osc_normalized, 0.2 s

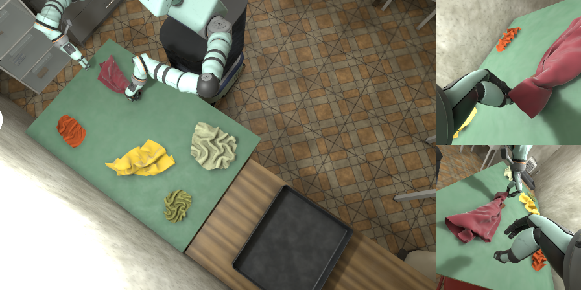R 595 -215 104, 0 0 -100, 23 97 0, 40, tips 13 13 105, 18 66 105, 3 66 105. L 581 47 42, 0 0 -100, -99 17 0, 0, tips 10 -37 104, 18 -37 104, 4 -37 105. Base. Camera 797 667 1245, -20 -15 -97, -57 82 -1

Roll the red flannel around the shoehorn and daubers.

[0.000, 0.000, 0.000, 0.000, 0.000, 0.000, 0.00, 0.000, 0.000, 0.000, 0.000, 0.000, 0.000, 0.000, 0.000, 0.000, -0.003, 0.056, 0.008, 0.000, 0.000, 0.000, 1.00, 0.000, 0.000, 0.000, 0.000, 0.000, 0.000, 0.000, 0.000, 0.000, 0.000, 0.000, 0.000]
